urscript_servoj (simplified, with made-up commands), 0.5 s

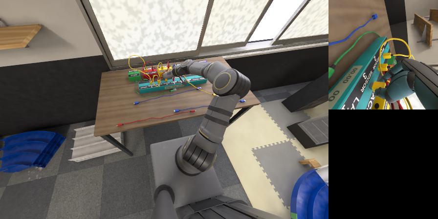R joints 46 44 45 91 28 35 -129, 597 0 69, 52 -1 -85, 13 99 7, 2, tips 10 29 104, 13 51 105, 5 38 53. Torso joints 468. Base. Camera 6 144 625, 52 -11 -85, -21 -98 0
servoj([0.8067, 0.7698, 0.7813, 1.5809, 0.4836, 0.6154, -2.2559])
rq_move(248)
set_thumb([0.010, 0.029, 0.104])
set_index([0.013, 0.051, 0.105])
set_middle([0.005, 0.038, 0.053])
set_torso([0.468])
set_base([0.000, 0.000, 0.0000])

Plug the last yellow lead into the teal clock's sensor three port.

servoj([0.8029, 0.8110, 0.7717, 1.5737, 0.4753, 0.6022, -2.2755])
rq_move(255)
set_thumb([0.018, 0.063, 0.085])
set_index([0.021, 0.017, 0.085])
set_base([0.000, 0.000, -0.0001])
